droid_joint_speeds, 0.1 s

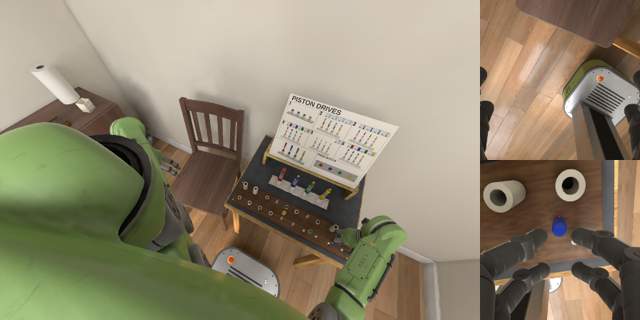R joints 16 -31 52 76 140 119 -139, 381 -286 44, 0 0 -100, -13 -99 0, 21, tips 19 -18 147, 18 18 147, -18 19 146, -18 -18 146. L joints 60 -33 80 65 59 -146 119, 259 504 185, 0 0 -100, 51 -86 0, 126, tips 18 74 147, 18 -74 147, -18 -74 147, -18 74 147. Torso joints 766. Base. Camera 94 34 832, 49 26 -84, 47 -88 0

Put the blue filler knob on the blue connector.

[0.00, 0.10, -0.09, 0.07, -0.07, 0.12, -0.07, 0.84, 0.000, 0.000, 0.000, 0.000, 0.000, 0.000, 0.000, 0.000, 0.000, 0.000, 0.000, 0.000, -0.01, -0.11, 0.40, -0.18, 0.22, -0.28, 0.23, 0.00, 0.000, 0.000, 0.000, 0.000, 0.000, 0.000, 0.000, 0.000, 0.000, 0.000, 0.000, 0.000, -0.090, 0.000, 0.000, 0.00]
